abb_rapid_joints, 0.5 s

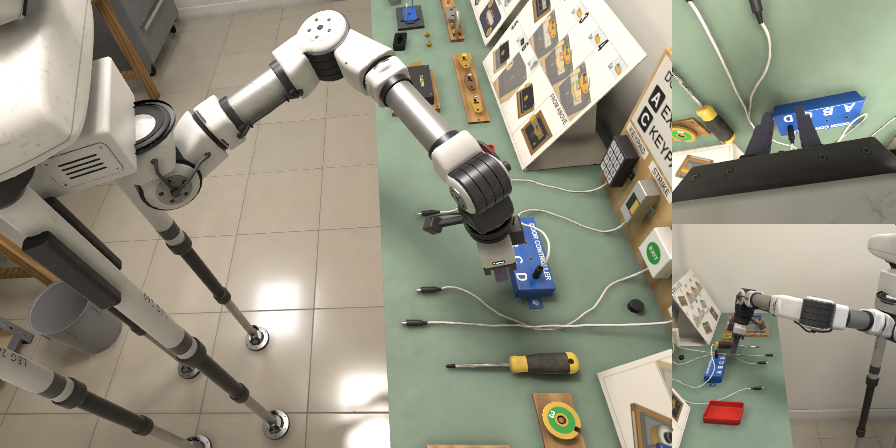R joints -15 107 98 97 87 73 116, 737 -308 77, 25 -10 -96, 32 95 -1, 31. Torso joints 609. Base. Camera 436 -610 737, 8 60 -79, 94 -30 -14
MoveAbsJ [-15.3,107.4,97.7,97.3,87.5,72.7,115.7], vmax, fine, tool0;
g_MoveTo 31.0;
Set_torso [608.8];
Set_base [0.0,0.0,0.0];

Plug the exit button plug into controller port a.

MoveAbsJ [-11.9,104.8,95.8,88.6,68.9,88.6,123.5], vmax, fine, tool0;
